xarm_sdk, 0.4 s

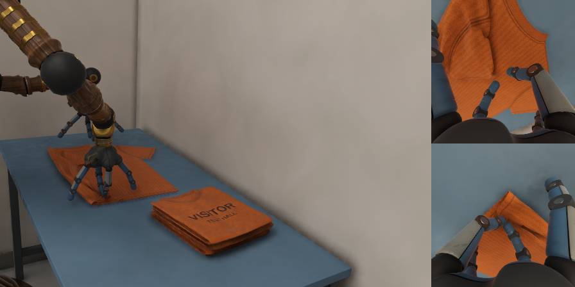R 487 -234 835, 0 0 -100, 0 100 0, 0, tips 0 -6 177, 118 0 177, 0 13 177, -116 0 177. L 601 271 891, 0 0 -100, -2 100 0, 30, tips 0 25 179, 145 0 158, 0 -25 179, -146 0 157. Base. Camera 21 -1631 1489, 53 79 -30, 84 -54 7
right.set_servo_cartesian([486.8, -233.8, 834.6, 179.9, 0.0, 179.8])
right.set_gripper_position(0)
right.move_thumb(0.0, -5.7, 177.3)
right.move_index(117.6, 0.0, 176.7)
right.move_middle(0.1, 13.0, 176.7)
right.move_ring(-115.6, 0.0, 176.7)
left.set_servo_cartesian([601.2, 271.2, 891.0, 179.9, -0.2, -179.1])
left.set_gripper_position(131)
left.move_thumb(0.0, 24.8, 178.6)
left.move_index(145.4, 0.0, 157.6)
left.move_middle(0.1, -25.0, 178.8)
left.move_ring(-145.9, -0.1, 157.5)
base.move(0.0, 0.0, 0.0)

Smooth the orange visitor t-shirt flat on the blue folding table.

right.set_servo_cartesian([486.7, -234.4, 836.3, 179.9, 0.1, 179.8])
right.move_thumb(0.0, 20.1, 157.5)
right.move_index(117.3, 0.0, 176.9)
right.move_middle(0.1, -24.2, 147.9)
right.move_ring(-115.2, 0.0, 176.6)
left.set_servo_cartesian([600.3, 271.1, 891.4, 179.9, -0.2, -179.1])
left.move_thumb(0.0, 25.4, 178.6)
left.move_index(145.6, 0.0, 157.3)
left.move_middle(0.1, -24.9, 178.8)
left.move_ring(-145.8, -0.1, 157.8)
base.move(0.0, -0.1, 0.0)
